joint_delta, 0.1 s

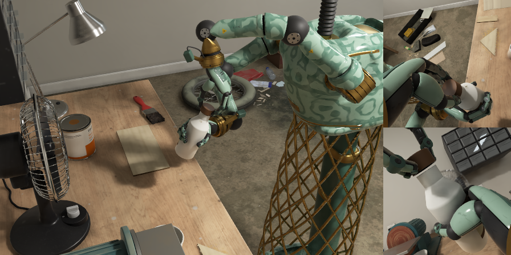R joints 64 12 77 88 -46 66 2, 494 84 197, 55 83 -8, 78 -48 41, 27, tips 13 18 102, 17 60 103, 4 55 104. L joints 138 -12 28 56 -22 -93 174, 443 73 283, 41 -12 -90, 68 -62 39, 28, tips 12 -18 104, 18 -59 105, 3 -59 105. Torso joints 783. Camera 807 1010 881, -27 -79 -55, -94 33 -2

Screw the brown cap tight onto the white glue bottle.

R500500500499500499500485t505531490i499484497m499485492 L489496497492499503500485t501483496i500510498m500505499
